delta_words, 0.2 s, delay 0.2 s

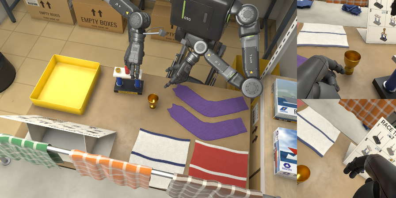R -39 949 766, -1 100 1, -25 1 -97, 73, tips 15 2 124, 24 91 125, 6 90 126, -10 41 66, -21 40 59. L 105 1077 815, -71 70 8, 11 1 99, 62, tips 15 5 125, 15 -99 125, 6 -44 74, -10 -41 66, -22 -39 60. Base. Camera 1173, 1 84 54, 100 -1 0

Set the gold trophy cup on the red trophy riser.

R right 31 down 14 near 28 ccw 17t500500500i500500500m500500500r500500500l500500500 L right 0 open 1t500500500i500500500m500500500r500500500l500500500 B500500500
